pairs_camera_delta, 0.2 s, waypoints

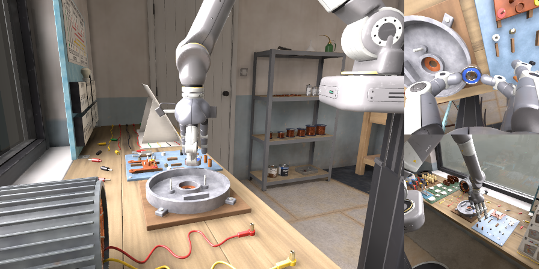R -26 69 715, -1 97 22, 3 -22 97, 38, tips 0 -32 159, 30 95 176, 0 29 160, -30 100 175. Base. Camera 286, 0 -98 -22

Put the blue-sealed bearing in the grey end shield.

position x=-4 y=+12 z=-55 rotation rx=-0.1 ry=-1.0 rz=-0.5 grip=-15 thumb thumb_x=+0 thumb_y=+12 thumb_z=-6 index index_x=+0 index_y=-1 index_z=+0 middle middle_x=+0 middle_y=-17 middle_z=-8 ring ring_x=+0 ring_y=-1 ring_z=+1 | base forward=+0 left=+0 turn_left=+0.0
